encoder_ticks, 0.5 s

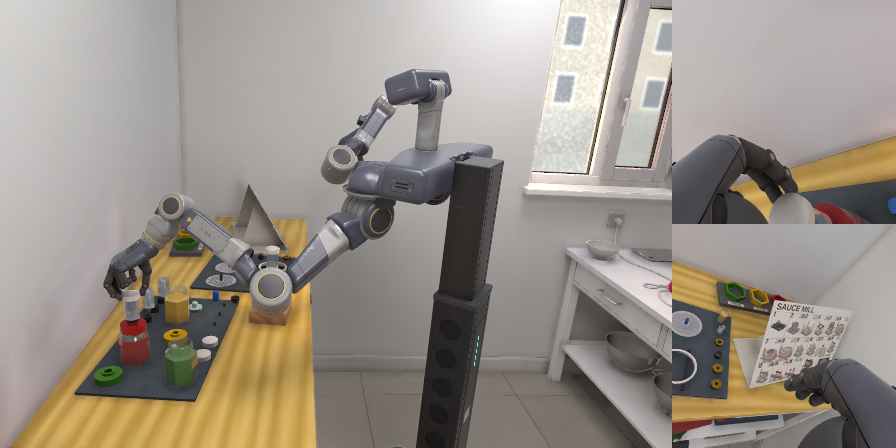R joints -36 103 47 109 -80 -115 -67, 416 -264 402, 0 0 -100, 100 0 0, 96, tips 15 -12 123, 21 106 124, 4 106 125, -13 107 122, -28 104 102. L joints 65 64 -50 76 25 -89 41, 519 564 191, 0 0 -100, -57 -82 0, 34, tips 15 -21 124, 24 -70 126, 6 -71 125, -10 -42 56, -22 -42 51. Torso joints 636. Base. Camera -458 1273 739, 49 -82 -30, -85 -52 6
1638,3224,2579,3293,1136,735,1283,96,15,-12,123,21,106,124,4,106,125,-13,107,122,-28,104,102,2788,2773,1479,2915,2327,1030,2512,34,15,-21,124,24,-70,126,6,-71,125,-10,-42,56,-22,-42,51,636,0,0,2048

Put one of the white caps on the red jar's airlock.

1637,3224,2579,3293,1137,735,1284,96,15,-12,123,21,106,124,4,106,125,-13,107,122,-28,104,102,2790,2762,1476,2915,2320,1040,2513,19,16,-40,119,23,-60,123,6,-62,122,-10,-43,55,-21,-42,51,636,0,0,2048
